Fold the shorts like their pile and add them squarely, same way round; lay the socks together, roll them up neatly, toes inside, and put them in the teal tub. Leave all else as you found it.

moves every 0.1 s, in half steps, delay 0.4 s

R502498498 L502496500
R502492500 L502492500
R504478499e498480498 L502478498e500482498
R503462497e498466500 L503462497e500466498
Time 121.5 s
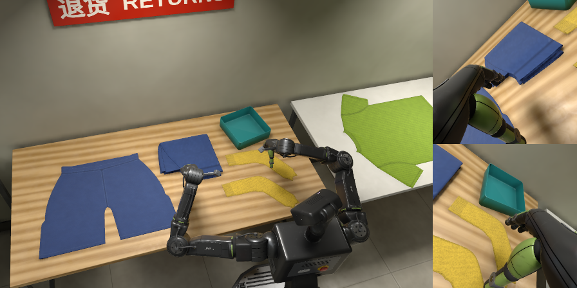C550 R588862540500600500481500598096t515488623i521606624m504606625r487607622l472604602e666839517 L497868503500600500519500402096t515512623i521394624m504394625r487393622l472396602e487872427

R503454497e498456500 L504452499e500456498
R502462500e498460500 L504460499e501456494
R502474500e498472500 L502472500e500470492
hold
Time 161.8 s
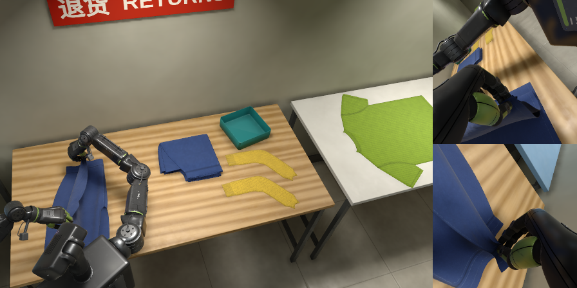C550 R358890544510595528405517475000t516544622i519560625m504557625r488553622l472555609e437858501 L366871440516599505406517470000t515456622i520441625m505441625r487447622l472446609e295856377

R502500498503500495500 L508506500
R499500496503498493500 L510508500501500496500
R497500497503498493500 L510508500501500496500
R497502497505498493500 L510510500503500495500
R499504496505500493500 L508510500503500493500
R501504496504500491500 L508512498503500493500
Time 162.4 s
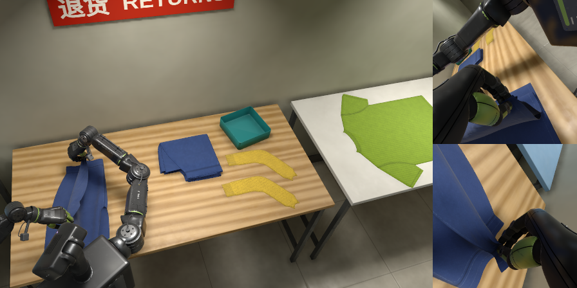C550 R359890544511595529405519475000t516544622i519560625m504557625r488553622l472555609e436858501 L367872440517598506406518470000t515456622i520441625m505441625r487447622l472446609e296857377

R499504496504498491500 L508514498503500493500
R500504498506498490500 L506514499503500493500
R500504498506498490500 L504516499502498491500
R499504496506498489500 L502518498502498491500
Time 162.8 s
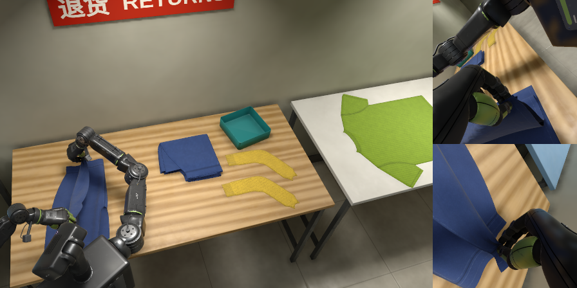C550 R358891544516593532406525475000t516545622i519560625m504557625r488553622l472555609e434857501 L370875441521597507407523470000t515456622i520441625m505441625r487447622l472446609e296860377

R499504496506498489500m500492497 L501518496504500491500
R495506495508498488500 L497520495504500491500
R493508495507500486500 L491520496504500489500
R492510493507500486500 L487522495505500487500
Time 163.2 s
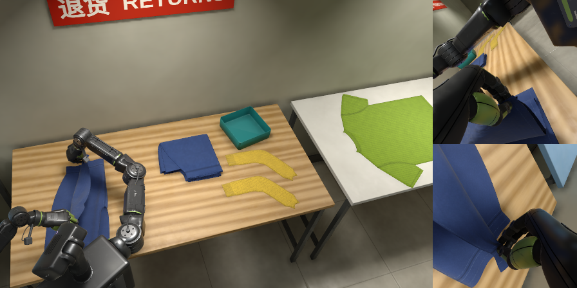C550 R358892544522591535409532474000t516545622i519560625m504557625r488553622l472555609e432857501 L371878442527596509409528470000t515455622i520441625m505441625r487447622l472446609e296865376

R490510494507500486500 L484524491505500487500
R489508494509500486500 L479524490503500487500
R488508492509498486500 L477524491503500487500
R488508492507498486500 L476524491503500487500
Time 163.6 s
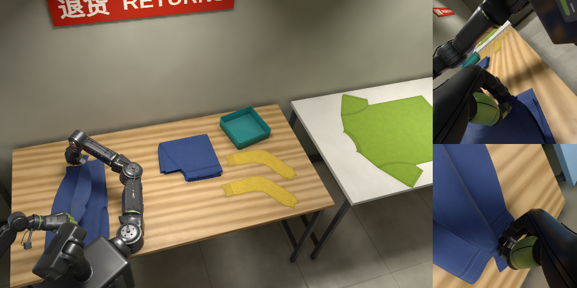C550 R358894544531586540413542475000t516545622i519560625m504556625r488553622l472555609e428856500 L371883441534593511411536471000t515455622i520441625m505441625r487447622l472446609e296872372

R489510494507500486500 L477524491506500489500
R489510494507500486500 L477524489506500489500e501524469
R489510494509498486500 L479522490503500487500
R489508494507498486500i501481493 L480518492503500487500
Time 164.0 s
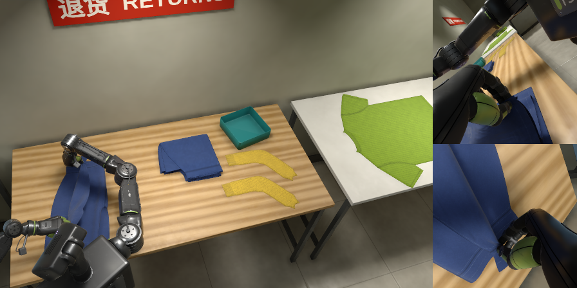C550 R356897543539580545418553478000t516545622i519560625m504556625r488553622l472555609e422856499 L367889440543589514415545472000t515455622i520441625m505441625r487447622l472446609e296881365

R490508494507500486500 L482518492504500489500
R493508495508500488500m501492496 L482518492504500491500
R493508495506498489500r500499500l500499500 L482516492504500491500
R493508495506498489500 L484514491502502491500
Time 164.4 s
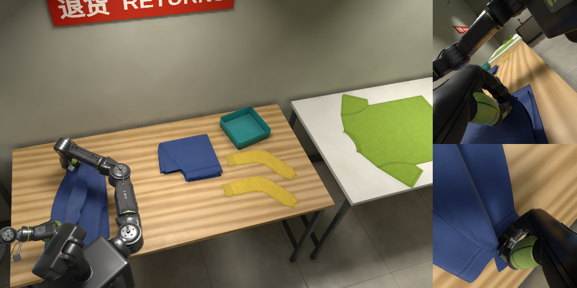C550 R353899543547573550424562480000t516545622i519560625m504556625r488553622l472555609e416856497 L362894439551584517420554474000t515455622i520441625m505441625r487447622l472446609e297887359

R492506493506500489500 L484512493502502489500
R495506495506500490500 L484512493502500491500
R495506497504500491500 L486512493502500491500
R495506495504500491500 L489510494503500493500
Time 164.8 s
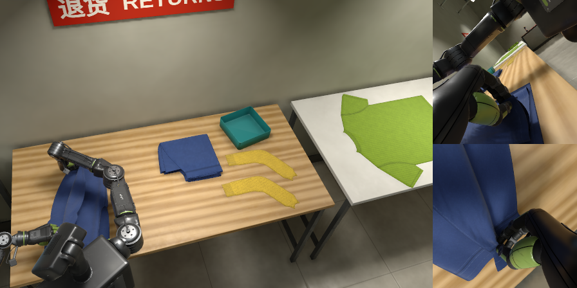C550 R352901542554565553431570483000t518545622i522560626m505556625r488553622l472555609e410856495 L358898437558579520425561476000t515455622i520441625m505441625r487447622l472446609e298892354

R495506495504500491500 L489508494503500493500
R495504497505498493500 L489506494503500493500
R497504497503498495500 L490506494
R499502496502500498500 L495504497502500498500
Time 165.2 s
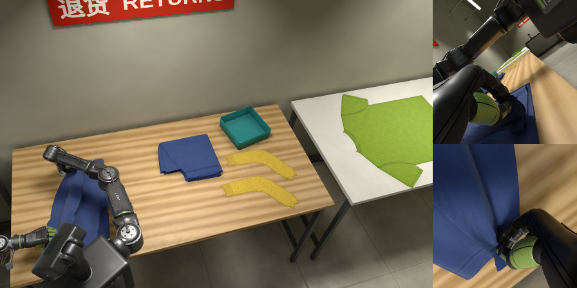C550 R350903542559559556437576486000t518545622i522560626m505556625r488552622l472554609e405856493 L355901436564574520429567477000t515455621i520441625m505441625r487447622l472446609e300896352

L500500498
hold
hold
hold
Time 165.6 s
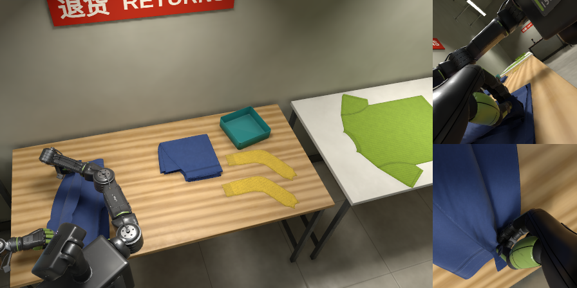C550 R349904541561554558441580488000t518545622i522560626m505556625r488552622l472554609e401857491 L352903435567571522432570478000t515455621i520441625m505441625r487447622l472446609e301898350

hold
R502498500
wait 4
R506492499 L504490499
R508488500498500502500 L508484500498500502500
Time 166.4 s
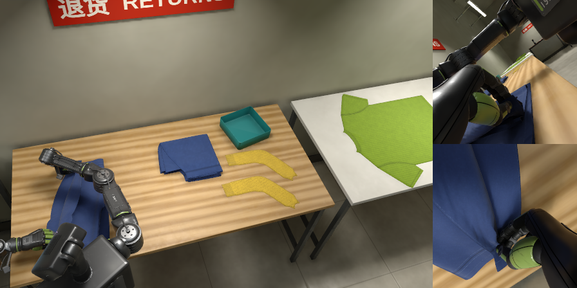C550 R349905542562554558441580488000t518545622i522560626m505556625r488552622l472554609e401857491 L352903435567571522433571479000t515455621i520441625m505441625r487447622l472446609e302898350

R509484502497500505500 L511480502499500504500
R508484500497500505500 L511478502499500504500
R510484500497500505500 L511476502499500504500
R513484501497502505500 L511476502499500504500
R511482502497502507500 L513474503499500504500
R513482501497500507500 L517472504499500504500e490480512
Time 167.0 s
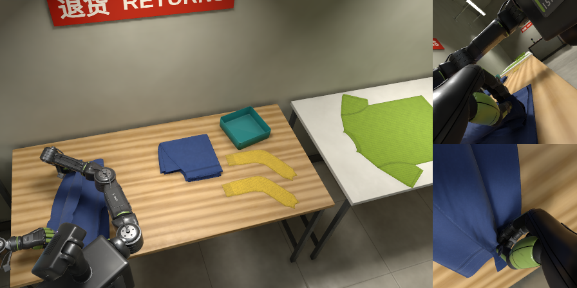C550 R350903542561555557440579487000t518545622i522560626m505556625r488552622l472554609e403856492 L353901436566572521432570478000t515455621i520441625m505441625r487447622l472446609e301897351

R515480501497500507500 L517470504497500505500
R515480503495500507500 L517468504497500505500
R515480503495500507500 L521468504499500506500
R515480503495502507500 L522468506499498506500
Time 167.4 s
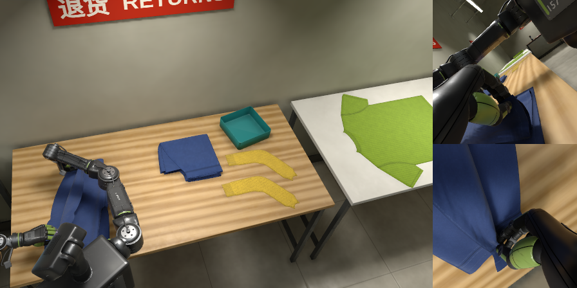C550 R352900542559559555437576486000t518545622i522560626m505556625r488552622l472554609e406855494 L355896437564574521429567477000t515455621i520441625m505441625r487447622l472446609e300894353

R517480502495502507500 L522466506497500507500
R519480504495502507500 L524464507497500507500
R517480504495500507500e524488507 L528462508499500506500
R519478504496500509500 L530462508499500506500
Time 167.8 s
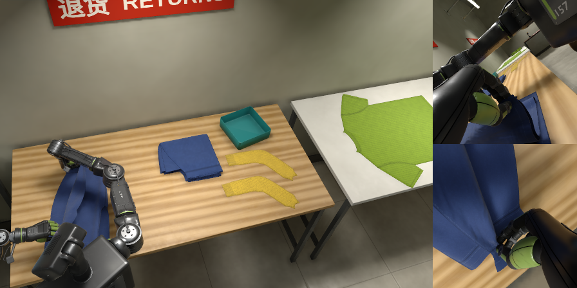C550 R354897543556563554433573483000t518545622i522560626m505556625r488552622l472554609e411854496 L359890438561577519427564476000t515455621i520441625m505441625r487447622l472446609e298890357

R519478504496500509500 L532462507497500507500
R521480504495502507500 L533462509497500507500
R522480506493502508500 L535458509499500506500
R521480504494500510500 L537460508499500506500
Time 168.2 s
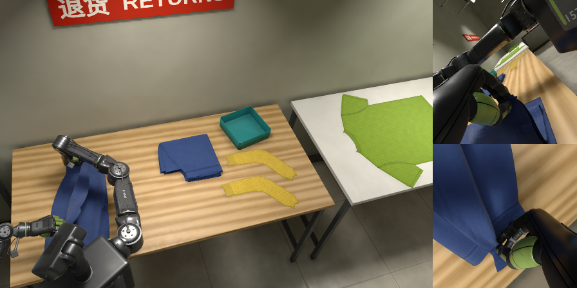C550 R358893544552569550429568481000t518545622i522560626m505556625r488552622l472554609e417852498 L364882440557580518424559475000t515455622i520441625m505441625r487447622l472446609e297884362

R522480506496500509500 L539462510497500507500
R522480506496502509500 L539464510498500509500e502452536
R522482506495502507500 L537466510498500509500m500510496e506454538
R521484504495500507500 L537468508499498506500e512462536
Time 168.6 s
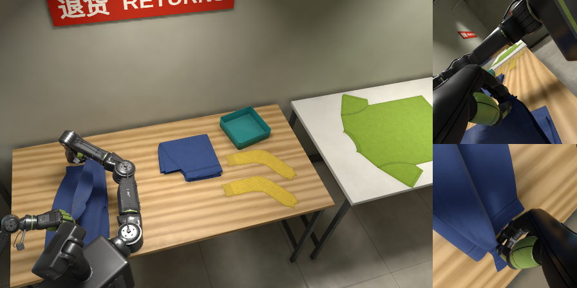C550 R363889546548574547424562479000t518545622i522560626m505556625r488552622l472554609e422851499 L371874443552584517420555474000t515455622i520441625m505441625r487447622l472446609e297877370

R521484504496500509500 L537470508499500506500e513464534
R522486506496502509500 L537474508497500507500i500519493
R522488506495502507500 L535476509497500507500
R522488506495500507500 L535478509499500506500r500501500
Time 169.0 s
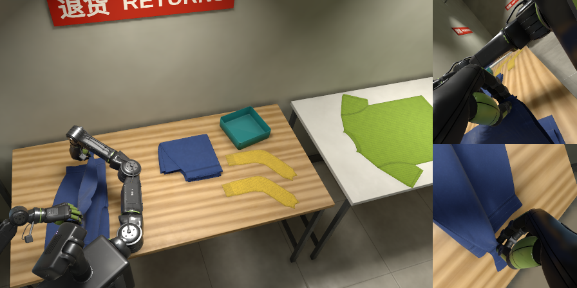C550 R367886547543579544420556478000t518545622i522560626m505556625r488552622l472554609e428851500 L380867446547587515417549473000t515455622i520441625m504441625r487447622l472446609e298867379

R521490504495500507500 L534480507499500506500t504477488m500509496r500502500l500501500
R521490504495502507500 L534482507499500506500
R519490502497502507500 L532484507499500506500i497518492
R519490502497500507500 L530484508499498504500l500501500
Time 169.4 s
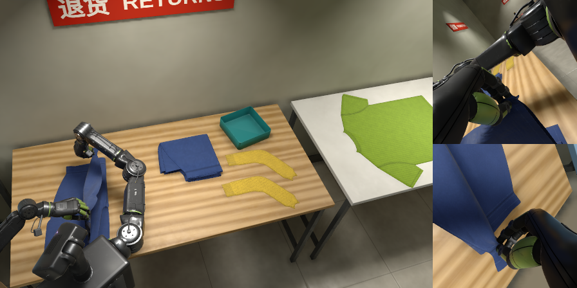C550 R372883549538583541417550477000t518545622i522560626m505556625r488552622l472554609e433851501 L388861448542590513415544472000t515454621i523442626m504443625r487447622l472446609e301859386

R517492504497500507500 L530486506499500504500
R517492504497500507500 L528488504499500504500
R517492502497500505500 L526488505499500504500
R515492501497500505500 L526490505499500504500e517472515
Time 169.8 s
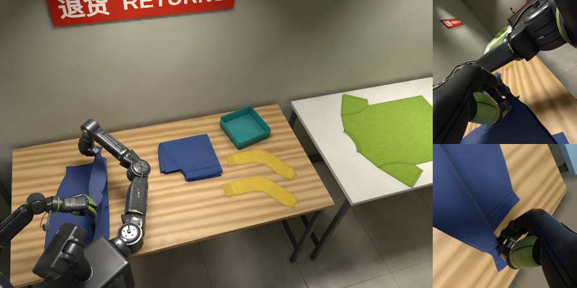C550 R376882550534586538414544476000t518545622i522560626m505556625r488552622l472554609e438851501 L395858451538592512413540472000t515453621i523442626m503445625r487449622l472447609e306853392

R513494501497502505500 L523492503499500504500e517470513
R511494502e512496499 L519492502e514474509
R506496499500500502500 L510494500500500502500
R502496498
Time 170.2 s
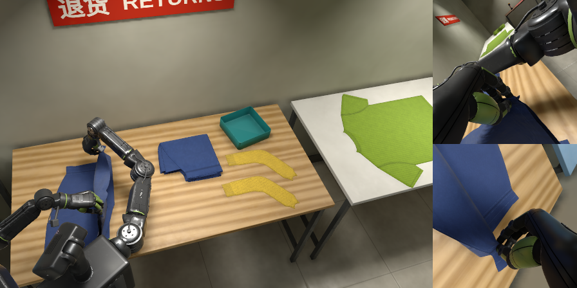C550 R380881551530589536412540474000t518545622i522560626m505556625r488552622l472554609e442852501 L401856453535593511412537471000t515453621i524443626m503445625r487449622l472447609e310848397

L499498496
hold
hold
hold
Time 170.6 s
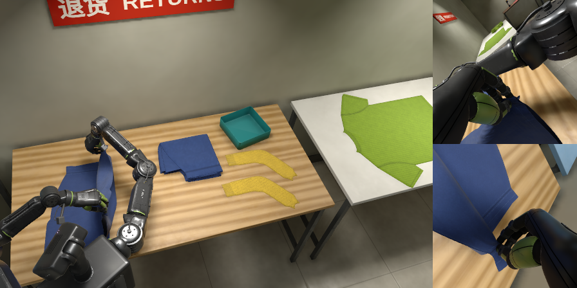C550 R382881552528590534411537475000t518545622i522560626m505556625r488552622l472554609e444851501 L405855454533594510411534471000t515453621i524443626m503445625r487449622l472447609e313842399

hold
R499496496
hold
hold
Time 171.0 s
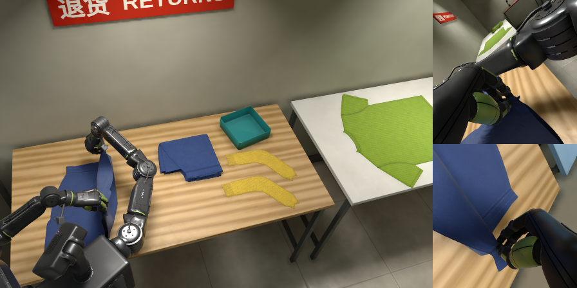C550 R382881552527590534411537474000t518545622i522560626m505556625r488552622l472554609e444851501 L405855454532594510411534471000t515453621i524443626m503445625r487449622l472447609e313842398

hold
hold
hold
hold
hold
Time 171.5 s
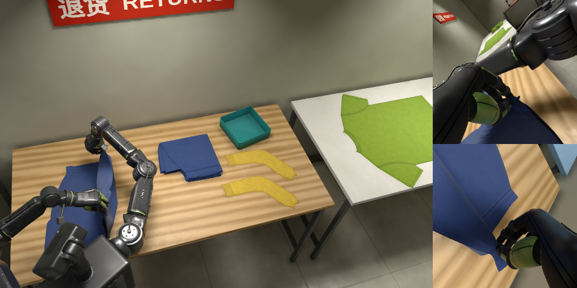C550 R382881552527590534411537475000t518545622i522560626m505556625r488552622l472554609e444851501 L405855454532594510411534471000t515453621i524443626m503445625r487449622l472447609e313842398

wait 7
R499496496 L502494498
R497496495 L503490497e504484501
R494494493 L505486497e503472497
R494494493 L505486497e503474497
R494494493 L507486496e506480501
R495496495 L507486496e506480501
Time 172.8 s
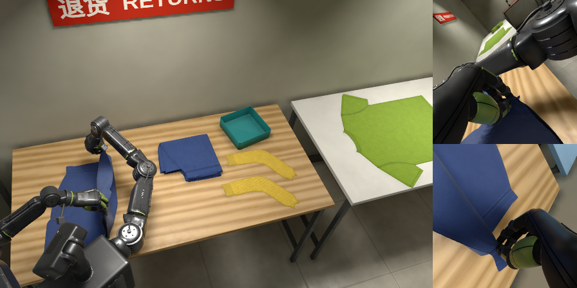C550 R382881552527590534411537475000t518545622i522560626m505556625r488552622l472554609e444851501 L405854454532594510411534471000t515453621i524443626m503445625r487449622l472447609e313842399

R495496495 L505488495e506478499
R495496495 L503488497e506480499
hold
L501496496
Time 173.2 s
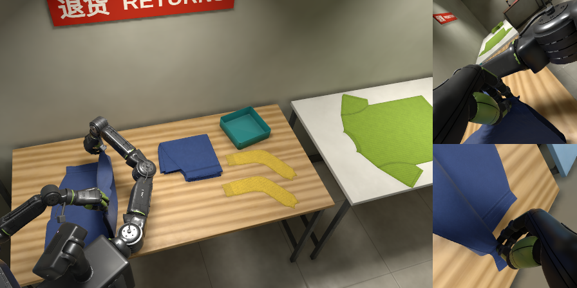C550 R381880551527590535411537475000t518545622i522560626m505556625r488552622l472554609e443851501 L406852454532594511411534471000t515453621i524443626m503445625r487449622l472447609e314837398

hold
hold
hold
hold
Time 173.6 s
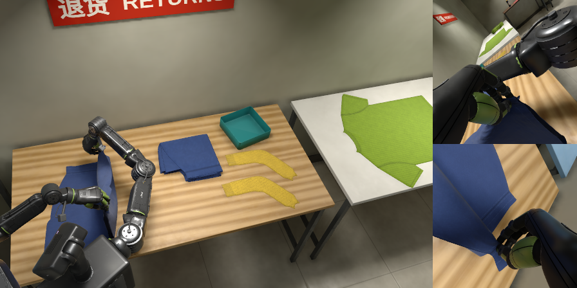C550 R379880551527590535411537474000t518545622i522560626m505556625r488552622l472554609e442851501 L407850454532594511411534471000t515453621i524443626m503445625r487449622l472447609e314833397

hold
hold
hold
hold
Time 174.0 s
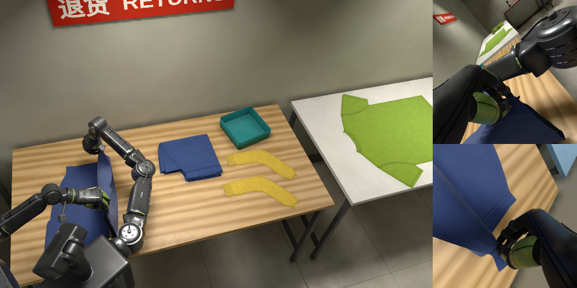C550 R379880551527590534411537474000t518545622i522560626m505556625r488552622l472554609e443851501 L407850454532594511411534471000t515453621i524443626m503445625r487449622l472447609e314833397

hold
hold
hold
hold
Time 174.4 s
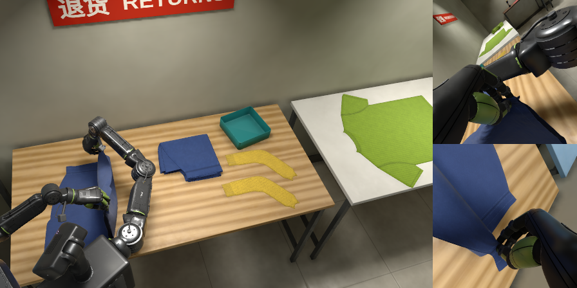C550 R379880551527590534411537474000t518545622i522560626m505556625r488552622l472554609e443851501 L407850454533594511411534471000t515453621i524443626m503445625r487449622l472447609e314833397

hold
hold
hold
hold
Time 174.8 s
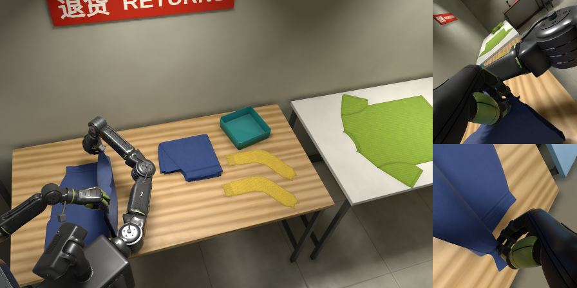C550 R379880551527590534411537474000t518545622i522560626m505556625r488552622l472554609e443851501 L407850454533594511411534471000t515453621i524443626m503445625r487449622l472447609e314833397

hold
hold
hold
L499498494
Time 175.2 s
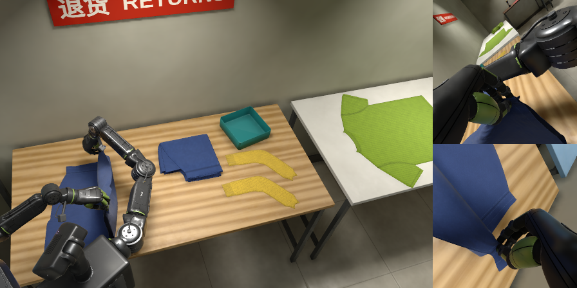C550 R379880551527590534411537474000t518545622i522560626m505556625r488552622l472554609e443851501 L407850454533594511411534471000t515453621i524443626m503445625r487449622l472447609e314833397

R499498496 L496502493
R497498495 L492504493
R495498495 L488508492
R493500495500500498500 L486510491500500498500
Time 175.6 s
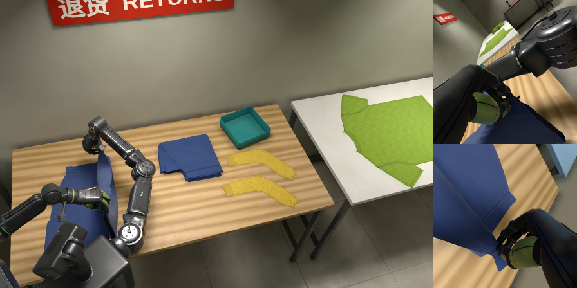C550 R379880551527590534411537474000t518545622i522560626m505556625r488552622l472554609e443851501 L407850454533594511411534471000t515453621i524443626m503445625r487449622l472447609e314833397

R493500495 L483510489
R493500495502500498500 L481510490
R493500495 L481512490502500500500
R493500495502500498500 L481512490
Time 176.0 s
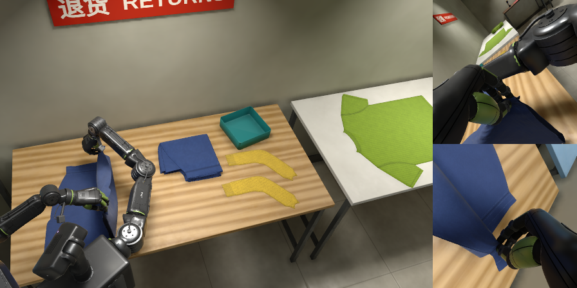C550 R379880550527590534411537474000t518545622i522560626m505556625r488552622l472554609e442851501 L405851453533594511411534471000t515453621i524443626m503445625r487449622l472447609e313834396

R490502494502500498500 L479512488500500498500
R490502494503500497500 L475514489500500498500
R488504492503498495500 L475512487502500498500
R488504492503498495500 L475512487502500498500
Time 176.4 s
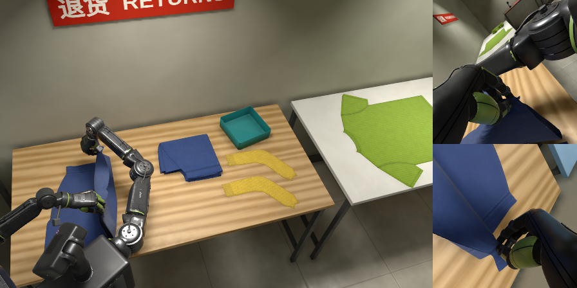C550 R377881550529589535411539475000t518545622i522560626m505556625r488552622l472554609e440851501 L401854452534594511411535471000t515453621i524443626m503445625r487449622l472447609e309838394

R488504492503500495500 L475514487501500496500
R488504492503500497500 L475514487e481518478
R488504492503500495500 L475514487502500498500
R488504492503500495500 L475516489502500498500
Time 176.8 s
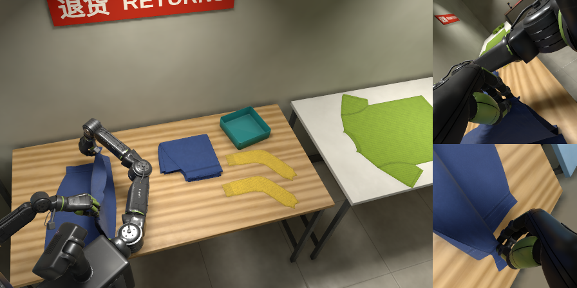C550 R375882549531588536413541475000t518545622i522560626m505556625r488552622l472554609e438851501 L396858450535593511412537471000t515453621i524443626m503445625r487449622l472447609e305842390

R489504494503500495500 L477518489501500496500
R489506494503498495500 L477518489501502496500
R488506492503498495500 L477518491501500496500
R488504492503500495500 L479518490
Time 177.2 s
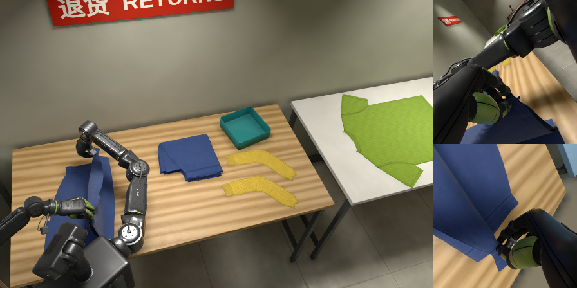C550 R373884548534586538414545476000t518545622i522560626m505556625r488552622l472554609e436851501 L391861448537592512413539471000t515453621i524443626m503445625r487449622l472447609e301847386

R489504494503500495500 L481516490502500498500
R490504494503500495500 L483516489502500498500
R492506493 L484516491501500496500
R492504493502500498500 L486516493
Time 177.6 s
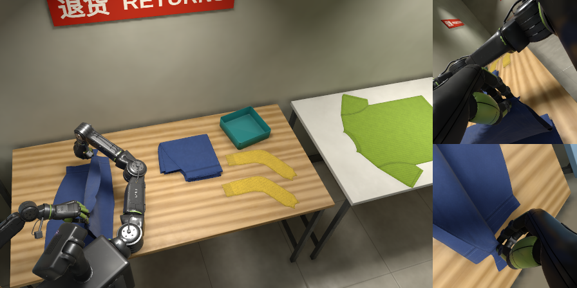C550 R370885548537584540416549476000t518545622i522560626m505556625r488552622l472554609e433852501 L386866446540591513414542472000t515453621i524443626m503445625r487449622l472447609e298853381

R491504496501500496500 L486514493502500498500
R493504495501500496500 L488512492
R493502495502498498500 L490512494502500498500
R495500495502498498500 L493510495e496510489
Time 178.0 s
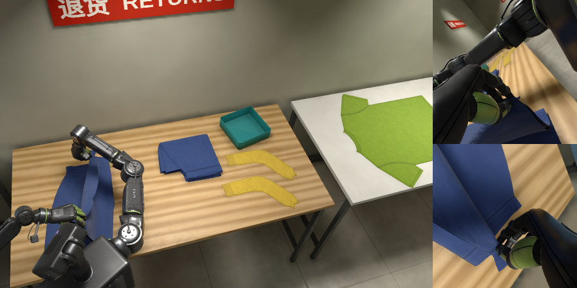C550 R368887547540582541418552477000t518545622i522560626m505556625r488552622l472554609e430852501 L382870444543589514415545472000t515453621i524443626m503445625r487449622l472447609e296858377

R497500497 L495504495e496500493
R499498496
hold
hold
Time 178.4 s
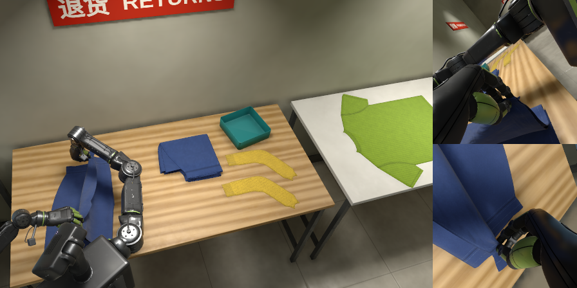C550 R366888546542581542419554477000t518545622i522560626m505556625r488552622l472554609e428852500 L379873444544589514416546472000t515453621i524443626m503445625r487449622l472447609e295862375

hold
hold
hold
hold
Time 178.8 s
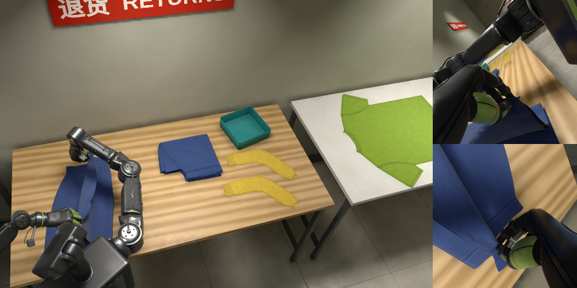C550 R366889546542580542420555477000t518545622i522560626m505556625r488552622l472554609e427852500 L379874443544589514416547472000t515453621i524443626m503445625r487449622l472447609e294862374

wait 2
R497500497502500500500 L495502495502500498500
R495502495503500497500 L489506494
R492504493503500495500 L486510493501500496500
R492504493503500495500 L484510491501500496500
R493504495505500495500 L482512492501500496500
R490504494505500495500 L482514492501500496500
R489506494505498493500 L479516490501500496500
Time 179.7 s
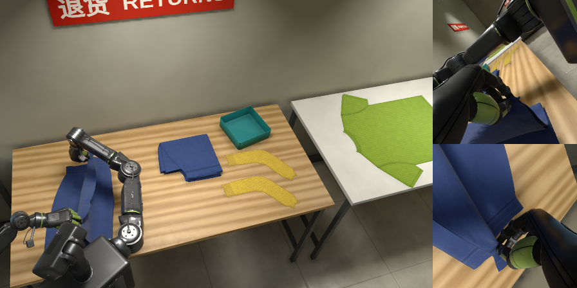C550 R365889546543579543420556477000t518545622i522560626m505556625r488552622l472554609e427852500 L378875443545588515416548473000t515453621i524443626m503445625r487449622l472447609e294864373

R490508494505498493500 L477516491503500495500
R490508492505500493500 L477516491503500493500
R488510492505500493500 L477518489503500493500
R489510494505500493500 L477520489503500493500
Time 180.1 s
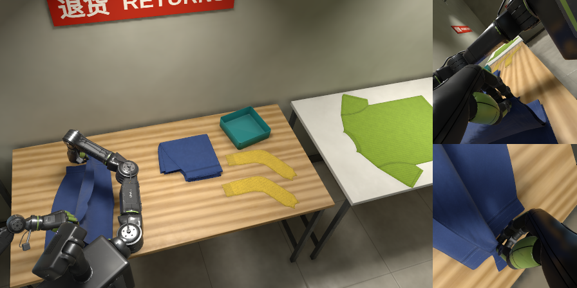C550 R364890546546577545422559479000t518545622i522560626m505556625r488552622l472554609e424853500 L374878442548586516418550473000t515453621i524443626m503445625r487449622l472447609e293868369

R488510492505498493500 L476520491501500494500
R488510492505498493500 L476522491501502494500
R489512494507500492500 L475522489503502495500e502520479
R488512492507500492500 L477522489503500493500e501518475
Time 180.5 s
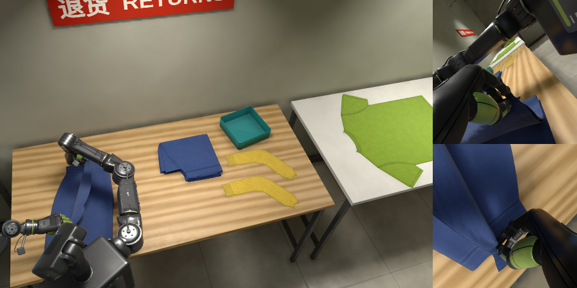C550 R361893545550572548426564481000t518545622i522560626m505556625r488552622l472554609e421853499 L369882440552584517421555474000t515453621i524443626m503445625r487449622l472447609e293874364

R488510492507498492500 L477524491503500493500
R488510492504498491500 L477524491503500493500
R489512494504500491500 L477522491503500493500
R489512494506500490500 L479522490503500493500
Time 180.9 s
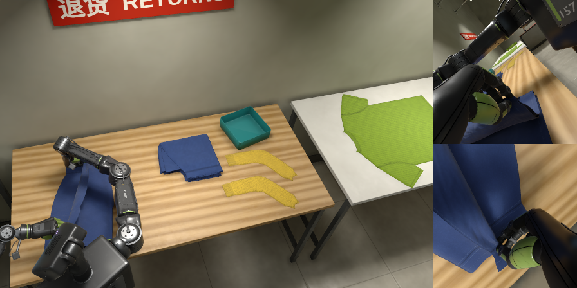C550 R358896544553567551430569482000t518545622i522560626m505556625r488552622l472554609e416854498 L364887439556581518423559475000t515453621i524443626m503445625r487449622l472447609e293879359

R490512494506498490500 L482522492501500494500
R490510494505498493500 L482522492501500496500
R493512495505500493500 L482522492503500495500
R493512495505500493500 L484520493503500495500
